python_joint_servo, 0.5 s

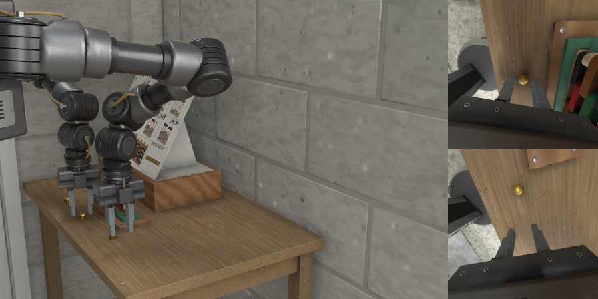R joints 83 31 -125 130 -62 -29 -61, 326 -232 55, 0 0 -100, 91 -42 0, 34. L joints 80 -5 -118 91 -63 -10 56, 412 -3 26, 0 1 -100, 77 -64 0, 34. Torso joints 775. Camera -582 -1118 589, 81 53 -26, 54 -84 -1
right.servo_j([1.449, 0.533, -2.189, 2.272, -1.084, -0.503, -1.067])
right.gripper.move(0.034)
left.servo_j([1.397, -0.088, -2.067, 1.590, -1.098, -0.182, 0.985])
left.gripper.move(0.034)
torso.move(0.775)

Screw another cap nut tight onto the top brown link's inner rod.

left.servo_j([1.376, -0.093, -2.079, 1.560, -1.085, -0.190, 0.964])
left.gripper.move(0.009)
